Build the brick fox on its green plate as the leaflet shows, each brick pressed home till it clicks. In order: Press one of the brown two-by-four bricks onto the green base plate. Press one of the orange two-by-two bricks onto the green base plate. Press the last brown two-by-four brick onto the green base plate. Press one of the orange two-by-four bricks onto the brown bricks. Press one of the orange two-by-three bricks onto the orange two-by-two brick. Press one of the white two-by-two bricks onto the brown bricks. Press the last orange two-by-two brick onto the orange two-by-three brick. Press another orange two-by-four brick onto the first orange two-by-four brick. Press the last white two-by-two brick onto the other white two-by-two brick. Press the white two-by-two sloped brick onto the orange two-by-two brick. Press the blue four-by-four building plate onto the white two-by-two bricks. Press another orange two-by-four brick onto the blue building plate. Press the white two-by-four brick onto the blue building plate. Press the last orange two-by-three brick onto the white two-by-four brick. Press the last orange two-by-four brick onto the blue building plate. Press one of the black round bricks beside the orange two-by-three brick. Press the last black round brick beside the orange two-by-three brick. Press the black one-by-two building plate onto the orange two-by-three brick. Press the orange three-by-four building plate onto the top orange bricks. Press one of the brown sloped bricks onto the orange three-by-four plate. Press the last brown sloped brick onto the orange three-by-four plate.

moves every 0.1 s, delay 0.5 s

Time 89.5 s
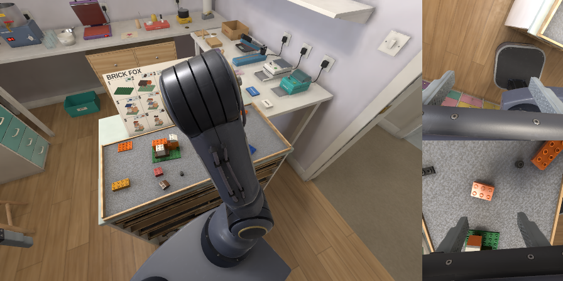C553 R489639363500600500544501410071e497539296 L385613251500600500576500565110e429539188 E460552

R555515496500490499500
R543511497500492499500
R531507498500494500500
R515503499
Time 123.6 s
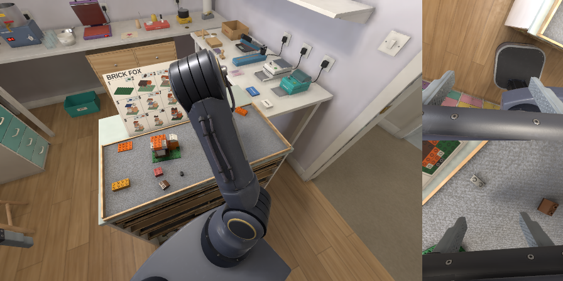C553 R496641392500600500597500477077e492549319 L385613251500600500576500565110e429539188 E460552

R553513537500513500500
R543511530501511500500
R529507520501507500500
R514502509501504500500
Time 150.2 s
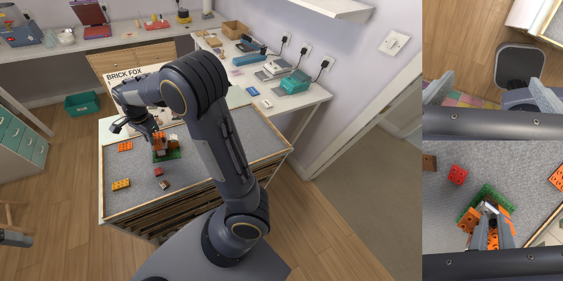C553 R436640352500600500415500552012e491545309 L385613251500600500576500565110e429539188 E460552

R531493529500508500500
R540504537500510500500e510501512
R544512541500511500500
R544515541500511500500
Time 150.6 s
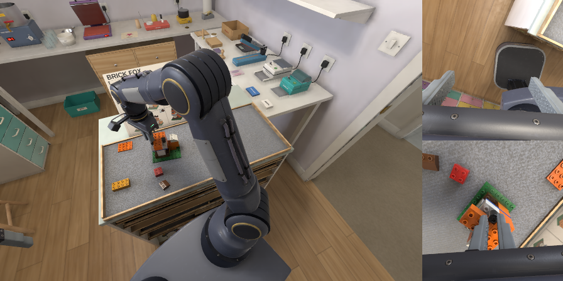C553 R436636353500600500415500552012e492544309 L385614251500600500576500565110e429539188 E460552

R545517541500511500500
R544517540500511500500
R543517540500510500500
R543516540501510500500e502514523
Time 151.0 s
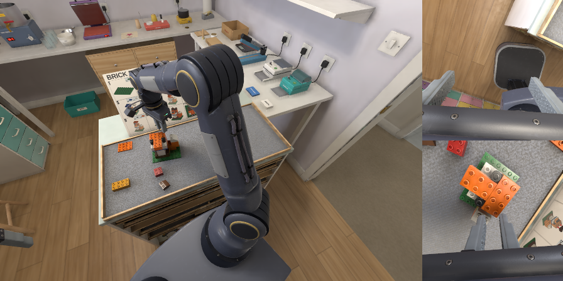C553 R449635366500600500422500563026e497544312 L385614251500600500576500565110e429539188 E460552

R542517539501511500500
R539518536500510500500
R530518527500507500500
R518515516501504500500
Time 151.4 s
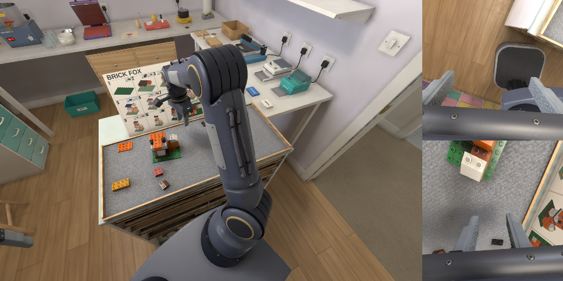C553 R468642383500600499433500574039e501547320 L385614251500600500576500565110e429539188 E460552

R508509507501502499500
hold
R501499499
hold
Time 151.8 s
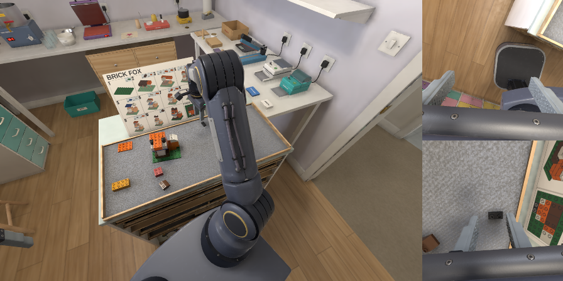C553 R485650399500600499445500583039e502554331 L385614250500600500576500565110e429539188 E460552

hold
hold
R500499499
R499499499
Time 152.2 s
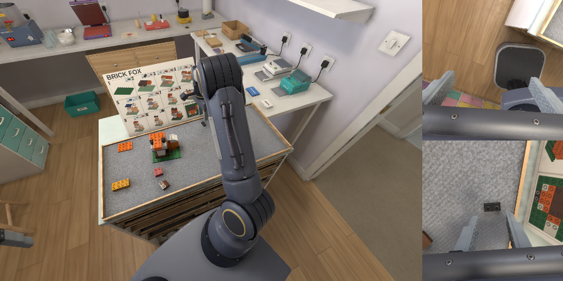C553 R488653402500600500447500585039e503557335 L385614250500600500576500565110e429539188 E460552

hold
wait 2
R500509499
R500519499500501501500
R501525499
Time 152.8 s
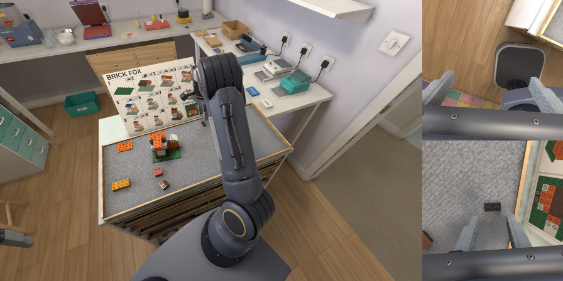C553 R488653402500600500447500585039e502557335 L385614250500600500576500565110e429539188 E460552

R501524499
R500519498
R500514499500500500461
R500508500
R501504499
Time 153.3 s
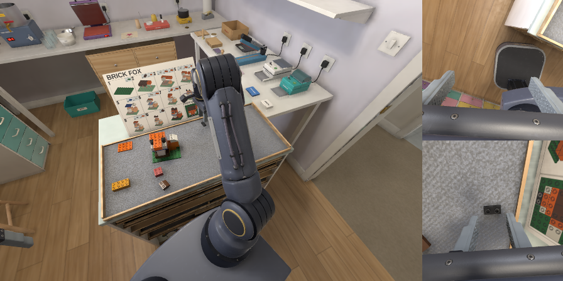C553 R487657402500600500447500585039e502559336 L385614251500600500576500565110e429539188 E460552

hold
R501500499
hold
hold
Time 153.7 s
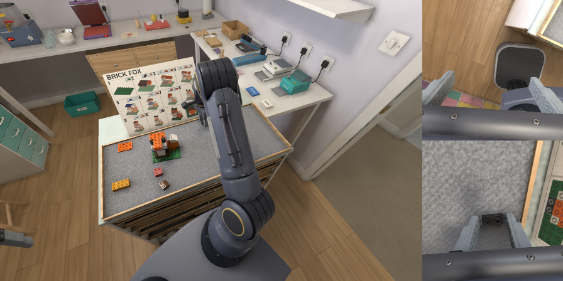C553 R487666402500600500448500585039e501562339 L385614250500600500576500565110e429539188 E460552

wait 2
R500493499
R499485498501501500500e497494493
R494474492501508500500
R488467483500516500500
R480466473500525500500
R474470465499532500500
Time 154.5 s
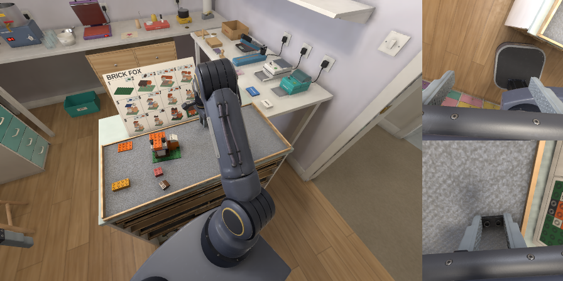C553 R487667402500600500447500585031e501563340 L385614251500600500576500565110e429539188 E460552

R470475462499537500500
R470479462499538500500e484484466
R471480461500537500500e483486465
R470479460500538500500
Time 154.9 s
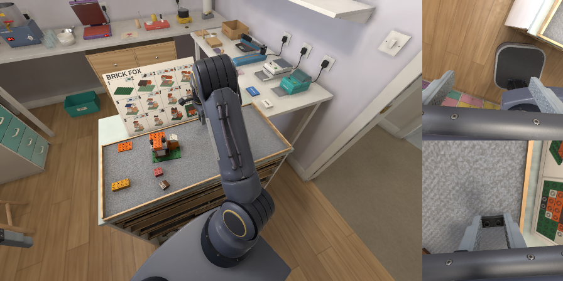C553 R485657399500600501458499591031e500557333 L385613250500600500576500565110e429539188 E460552

R470480461500538500500
R470480461499539500500
R470481460499539500500
R470482461500538500500e485498463
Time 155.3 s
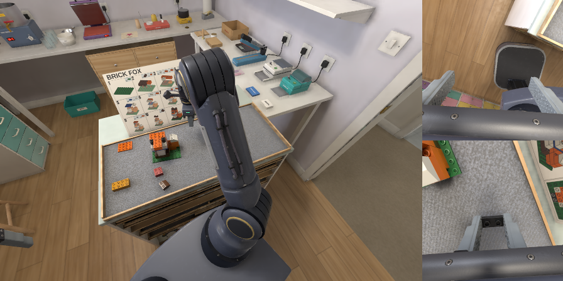C553 R473647384500600500507500600031e495549319 L385613251500600500576500565110e429539188 E460552

R470485461500538500500e482501462
R472491463499536500500e482503465
R480502473499527500500
R488510483500518500500
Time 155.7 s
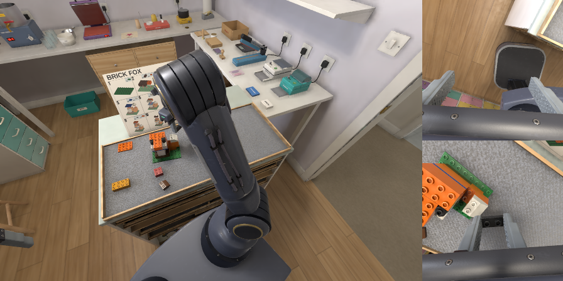C553 R460638367500600500559500581031e489544304 L385614251500600500576500565110e429539188 E460552

R495509493500508501500
R499503498500503501500
hold
hold
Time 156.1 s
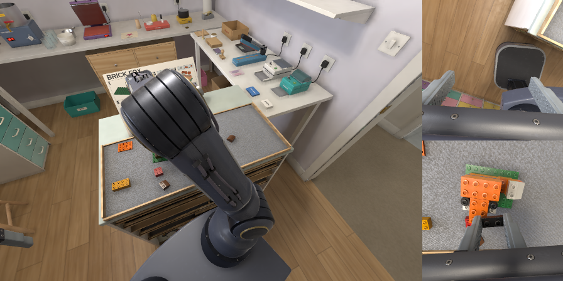C553 R447632351500600500592499539031e483543288 L385614251500600500576500565110e429539188 E460552

hold
hold
hold
R502500500
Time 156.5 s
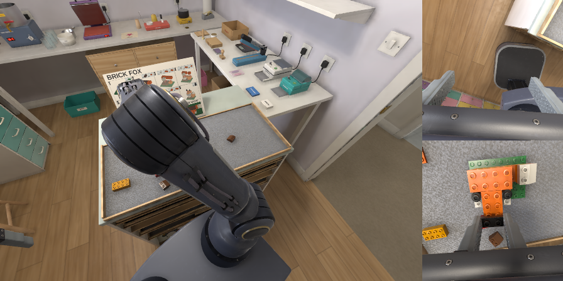C553 R444635347500600500597500523031e479545285 L385614251500600500576500565110e429539188 E460552

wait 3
R502506500
R502512500
R502510501
R502504502
R501502501
R500502501
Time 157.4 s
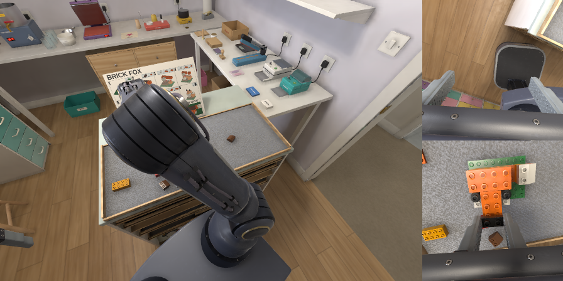C553 R444635347500600500597500523031e480545285 L385614251500600500576500565110e429539188 E460552

R499502499
R500502498
R501503498
R502504499
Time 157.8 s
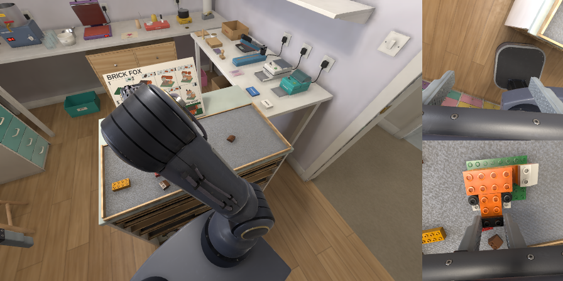C553 R444639347500600500597500523031e478546286 L385614251500600500576500565110e429539188 E460552

R502505499
R502505500
hold
hold
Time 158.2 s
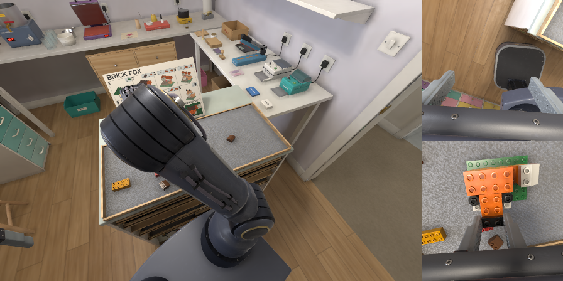C553 R444639347500600500597500523031e478546286 L385614251500600500576500565110e429539188 E460552

hold
R501502500
R501500500500500500511
hold
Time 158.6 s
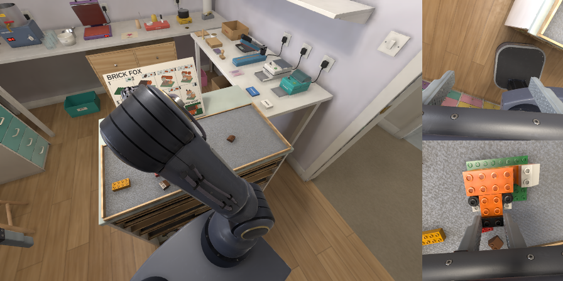C553 R444640348500600501597500523031e478546286 L385614251500600500576500565110e429539189 E460552

hold
R501499500
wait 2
R502498499
R502491499
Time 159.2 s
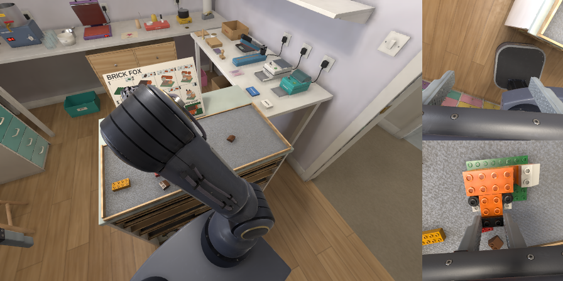C553 R444640347500600500597500523031e478546286 L385614251500600500576500565110e429539188 E460552

R500483500
R493477502
R484476505500499500530e494504501
R469488510e479514508
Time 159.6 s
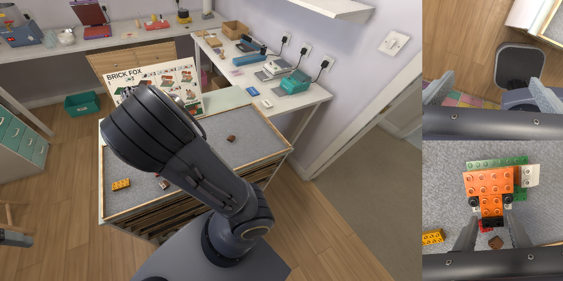C553 R444640347500600500597500523042e478546286 L385614251500600500576500565110e429539188 E460552

R455503515500499500500e468524517
R450515517e464531522
R450521516500499501500e465534523
R451525515500498501500e467537524
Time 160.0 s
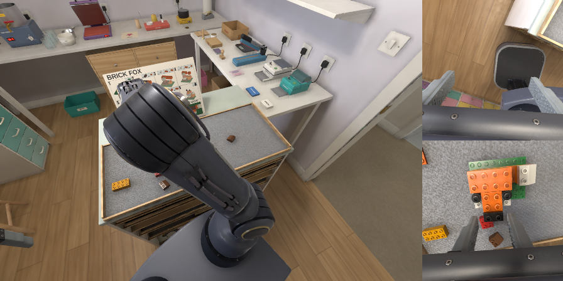C553 R443634348500600501597500523042e480545285 L385614251500600500576500565110e429539188 E460552

R452527515e469542526
R454529515500499501500
R458529514500499501500
R470525510
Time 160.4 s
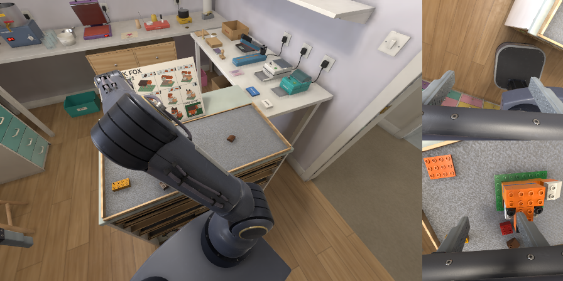C553 R426633353501600500597499524072e468554291 L385614251500600500576500565110e429539188 E460552

R483520506500499501500
R493510502
hold
R501499500
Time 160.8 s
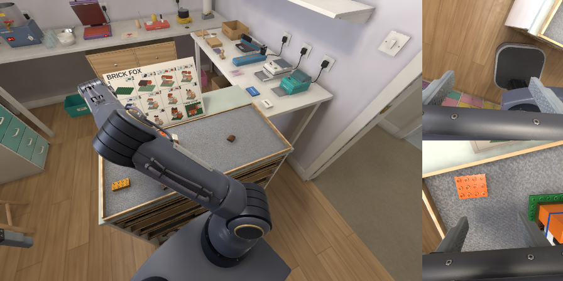C553 R405644360501600500597499526072e456571301 L385614251500600500576500565110e430539188 E460552

hold
R501501500
R501508500
R501516500
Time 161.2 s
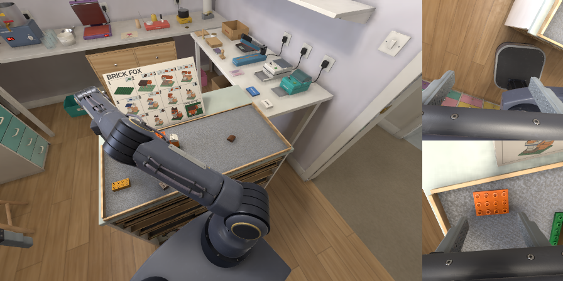C553 R396653362501600500596500527072e451582308 L385613250500600500576500565110e430539188 E460552

R502521501
R502522501
R502518500
R501512499500500500460
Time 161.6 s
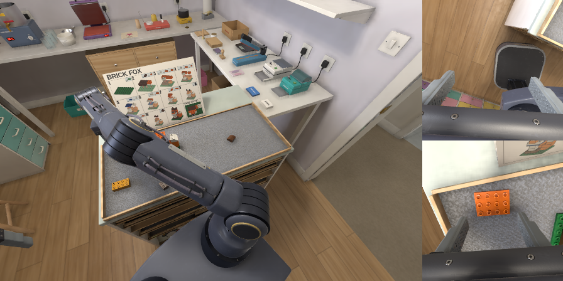C553 R396654363500600500596500527072e451582308 L385613250500600500576500565110e430539188 E460552

R501507499500500500460
R501504500501500500460
R501501500501500500460
R501500500500500500490
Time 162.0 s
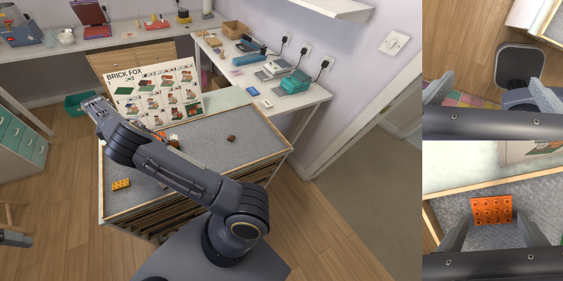C553 R396662363500600500596500527072e450585309 L385613250500600500576500565110e430539188 E460552

R501500500500500500490
R501500500500500501490
hold
hold
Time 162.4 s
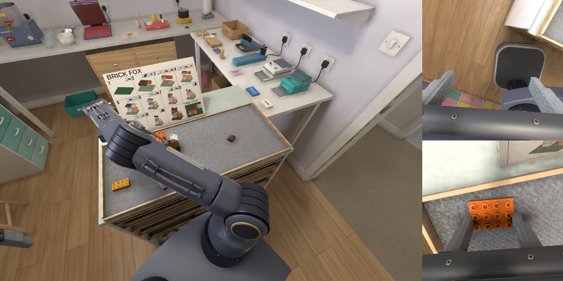C553 R396665363500600500596500528057e449587309 L385613250500600500576500565110e430539188 E460552

hold
R501493500
R502485500
R504471499
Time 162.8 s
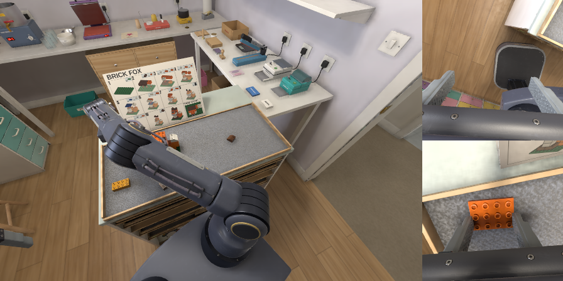C553 R396665363500600500596500527056e449587309 L385613251500600500576500565110e430539188 E460552

R508461499e506483495
R517452497500501500500
R529451496
R541456495500501499500
R549465494
